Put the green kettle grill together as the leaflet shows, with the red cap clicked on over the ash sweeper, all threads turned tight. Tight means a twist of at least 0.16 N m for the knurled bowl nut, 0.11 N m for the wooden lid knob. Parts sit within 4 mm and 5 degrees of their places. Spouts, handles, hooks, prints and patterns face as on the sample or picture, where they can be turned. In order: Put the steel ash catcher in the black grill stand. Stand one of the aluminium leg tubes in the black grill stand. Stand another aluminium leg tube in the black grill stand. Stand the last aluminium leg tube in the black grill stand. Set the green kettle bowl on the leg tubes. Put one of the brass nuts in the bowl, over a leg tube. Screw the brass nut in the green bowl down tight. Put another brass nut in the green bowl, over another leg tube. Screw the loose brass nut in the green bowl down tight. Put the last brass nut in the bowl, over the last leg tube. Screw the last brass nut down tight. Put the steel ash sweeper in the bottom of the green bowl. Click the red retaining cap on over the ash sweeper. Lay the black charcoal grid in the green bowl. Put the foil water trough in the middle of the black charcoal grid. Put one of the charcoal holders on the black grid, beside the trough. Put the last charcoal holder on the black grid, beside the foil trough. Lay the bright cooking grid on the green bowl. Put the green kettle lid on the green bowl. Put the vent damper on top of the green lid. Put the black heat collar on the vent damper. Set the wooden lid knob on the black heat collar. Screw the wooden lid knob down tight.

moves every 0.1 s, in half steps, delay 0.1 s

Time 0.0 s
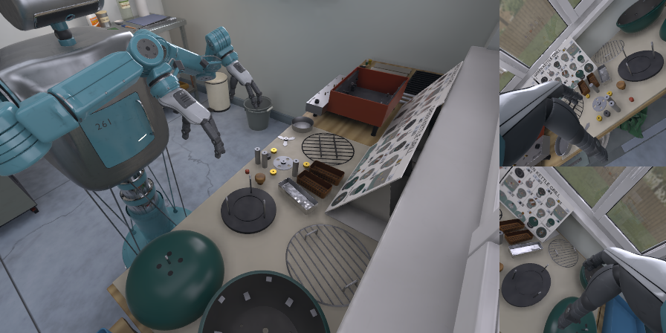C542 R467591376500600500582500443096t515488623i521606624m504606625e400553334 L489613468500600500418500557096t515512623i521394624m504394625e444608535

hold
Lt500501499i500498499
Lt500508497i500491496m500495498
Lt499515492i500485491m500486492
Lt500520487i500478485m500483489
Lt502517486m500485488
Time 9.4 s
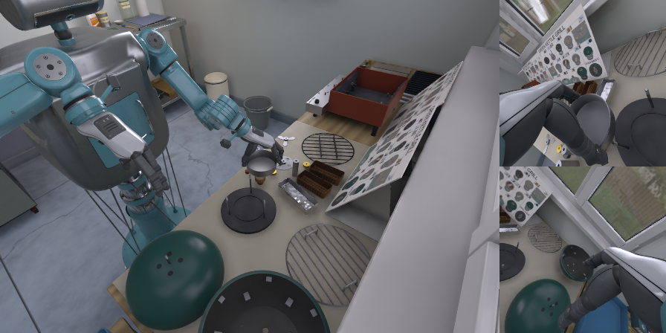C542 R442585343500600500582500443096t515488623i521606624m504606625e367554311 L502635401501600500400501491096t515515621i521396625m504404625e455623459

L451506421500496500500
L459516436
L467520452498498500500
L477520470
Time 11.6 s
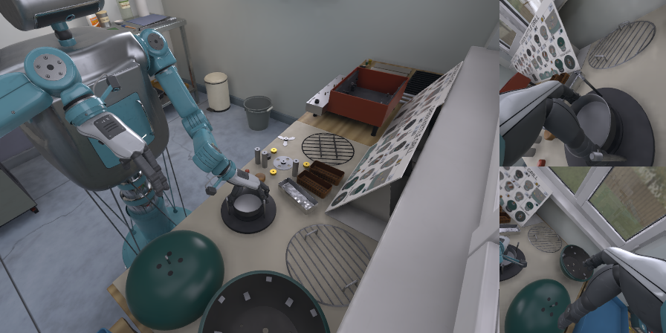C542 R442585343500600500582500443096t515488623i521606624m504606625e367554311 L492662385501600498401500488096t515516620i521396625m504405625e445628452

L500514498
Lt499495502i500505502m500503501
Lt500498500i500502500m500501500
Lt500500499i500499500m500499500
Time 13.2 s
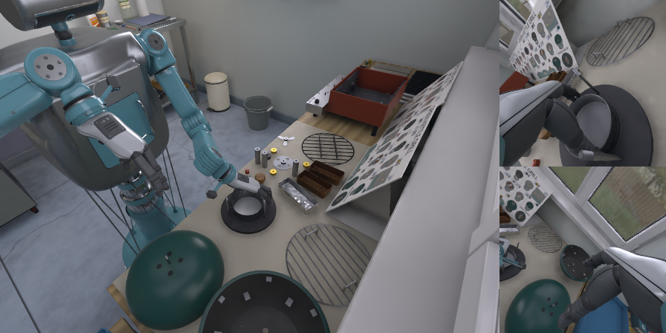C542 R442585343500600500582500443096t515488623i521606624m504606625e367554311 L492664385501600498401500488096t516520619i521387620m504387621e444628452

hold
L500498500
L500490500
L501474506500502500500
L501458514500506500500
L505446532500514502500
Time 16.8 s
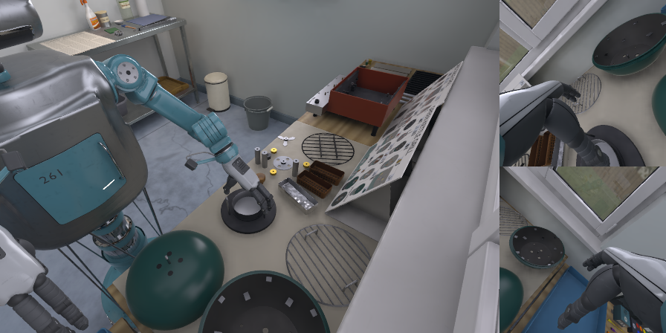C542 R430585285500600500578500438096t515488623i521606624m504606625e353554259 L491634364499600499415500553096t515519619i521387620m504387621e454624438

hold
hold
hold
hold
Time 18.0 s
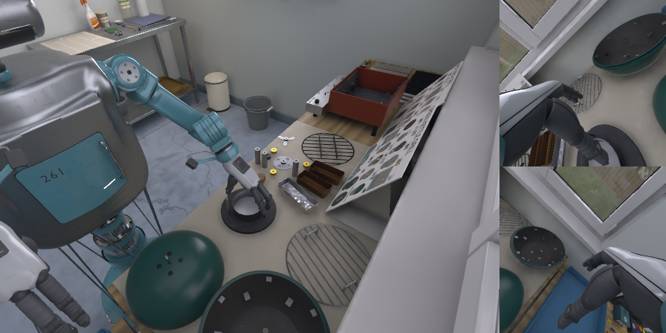C542 R430585286500600500578500438096t515488623i521606624m504606625e353554259 L491634365499600499415500553096t515513623i523395624m506392625e454624439

hold
hold
L503500512500504500500t500497501i500508501m500504500
L507502529500512500500t500491501i500512501m500510500
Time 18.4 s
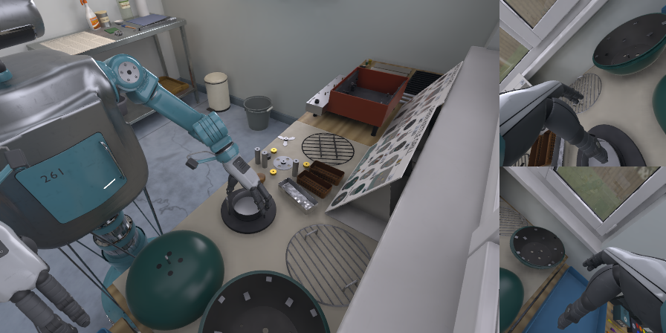C542 R430585286500600500578500438096t515488623i521606624m504606625e353554259 L491634365499600499415500553096t515512623i524394624m507394625e454624439

L511502557500524500500t500489501i500512500m500513500
L516502580500536500500t500488500i500512500m500513500
L520504598500546500500t500488500i500512500m500513500
L522504604500554500500t500487500i500513500m500512500e474450611
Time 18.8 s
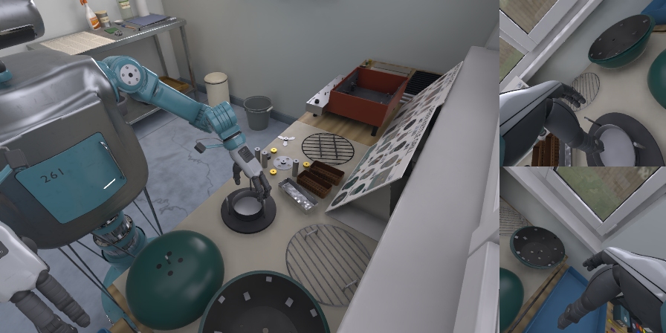C542 R430585286500600500578500438096t515488623i521606624m504606625e353554259 L495635381499600499431500573071t515498624i524413625m506410625e451618459

L522502604500558500500t500486500i500512500m500512500e473450590
L521502600502560500500t500488500i500506500m500512500e479456568
L520502598502560500500t500490500i500505500m500505500e486462548
L520502596500560500500t500497500i500504500m500505500e493470532
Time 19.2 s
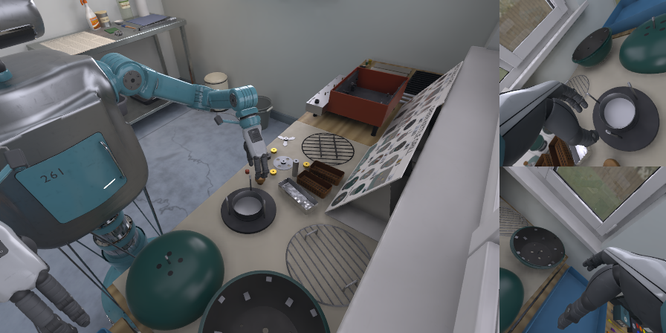C542 R430585286500600500578500438096t515488623i521606624m504606625e353554259 L499636400499600500462500593046t515484624i524423625m506423625e447611472

L519502594500560500500t500498500i500503500
L517504593500560500500i500501500m500502500
L519506592502556498500t500494499i500503499m500503499
L518508590502552498500t500499500i500501500m500501500
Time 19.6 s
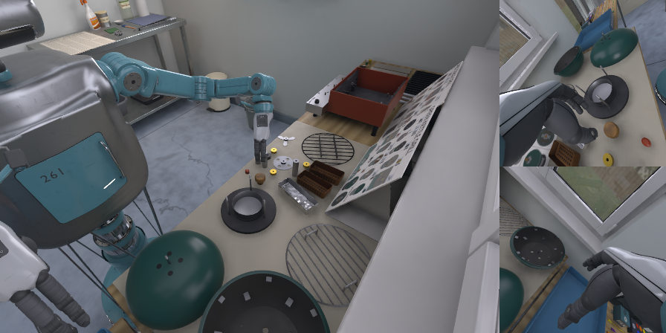C542 R430585286500600500578500438096t515488623i521606624m504606625e353554259 L504636423500600499508501600038t515480624i524427625m506427625e448603478

L516512580502546500500t500496500i500502500m500502500
L514514569502540500500t500501501i500499501m500499501
L510514551502528500500t500501500
L506512534502518500500
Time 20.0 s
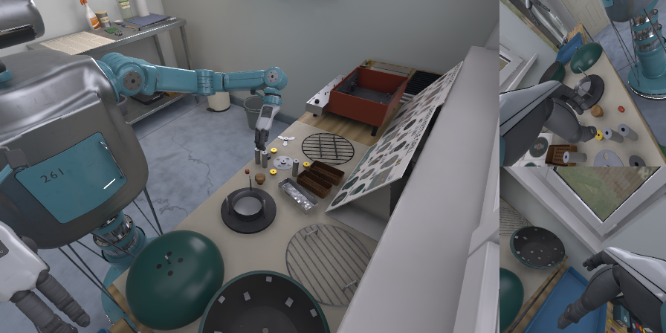C542 R430585286500600500578500438096t515488623i521606624m504606625e353554259 L507639437500600499536501593036t515479624i524427626m506427625e452598478

L504508516
L501504506502504500500
hold
L500500500
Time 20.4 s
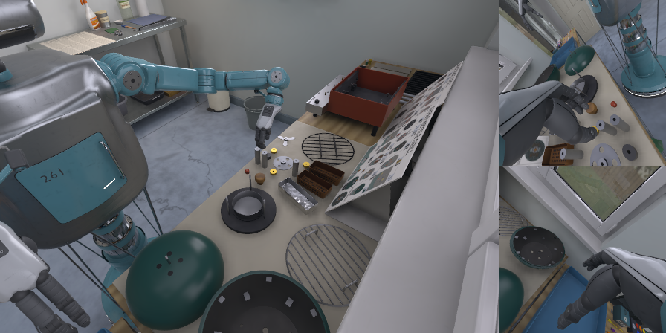C542 R430585286500600500578500438096t515488623i521606624m504606625e353554259 L507640439500600500540500592038t515480624i524427626m506427625e453597478

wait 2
L500510500
L500522500
L498538502500500502500
L498550502
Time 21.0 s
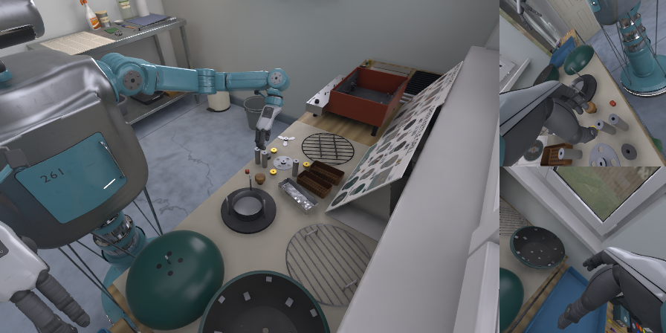C542 R430585286500600500578500438096t515488623i521606624m504606625e353554259 L507643439500600500540500592038t515480624i524427626m506427626e453599477

L498556500
L500556500
L500552500
L500546500
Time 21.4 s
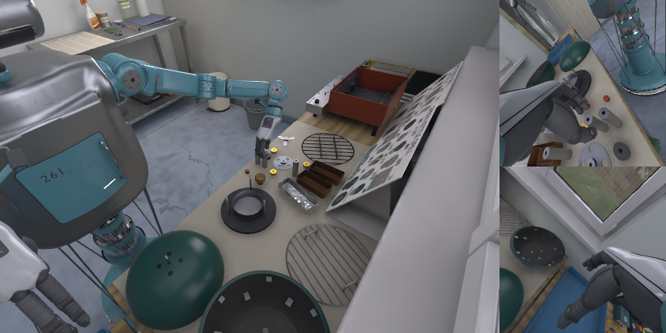C542 R430585286500600500578500438096t515488623i521606624m504606625e353554259 L507654440499600500540500592038t515480624i524427626m506427626e452603474

L500536500
L500524500
L500512500
hold
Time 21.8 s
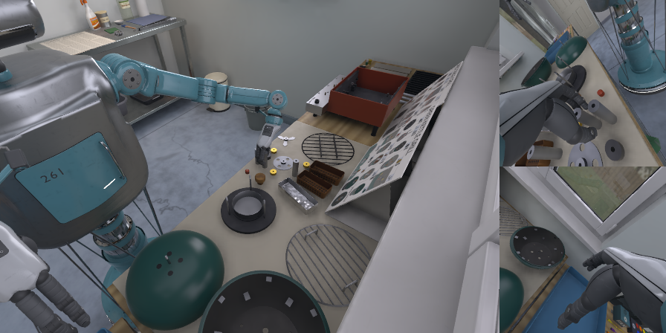C542 R430585286500600500578500438096t515488623i521606624m504606625e353554259 L507661440499600500540500592038t515480624i524427626m506427626e452605473

L500500500
Lt500498501i500504500m500503500
Lt500495501i500506500m500505500
Lt500495500i500506500m500506500
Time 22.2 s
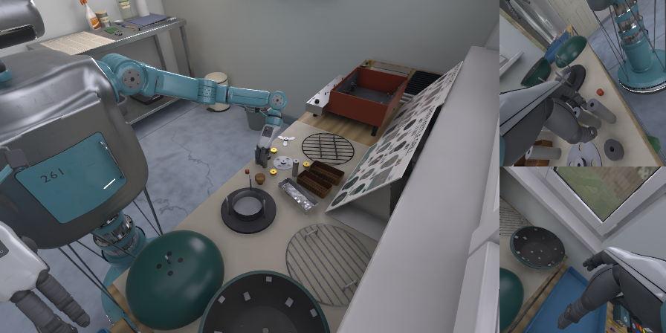C542 R430585286500600500578500438096t515488623i521606624m504606625e353554259 L507661440499600500540500592033t515478625i524430626m506429626e452605473

Lt500493500i500507500m500506500
Lt500494500i500507500m500506500
Lt500495500i500507500m500506500
Lt500495500i500507500m500506500
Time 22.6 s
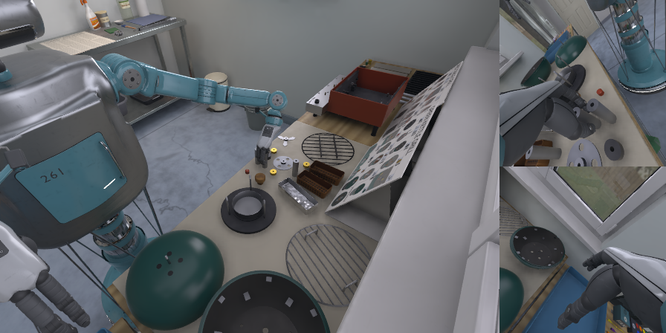C542 R430585286500600500578500438096t515488623i521606624m504606625e353554259 L507661440500600500540500592020t515472625i524437626m506436626e452605473

Lt500494500i500507500m500506500
Lt500498499i500503499m500501499
Lt501493497i499503498m500502498
Lt502487495i499505497m500504497
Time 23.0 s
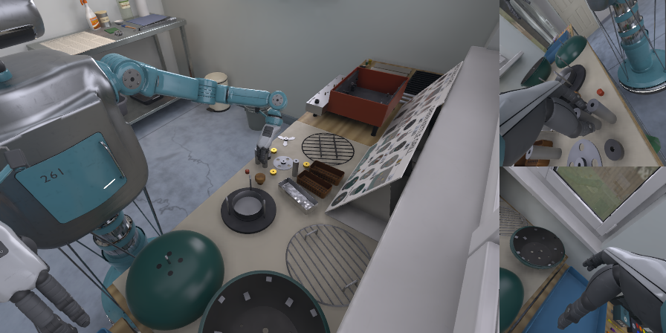C542 R430585286500600500578500438096t515488623i521606624m504606625e353554259 L507661440500600500540500592015t515470625i524442626m506439625e452605473

Lt502484495i498506497m500506497
Lt501486497i498507498
Lt501487497
hold
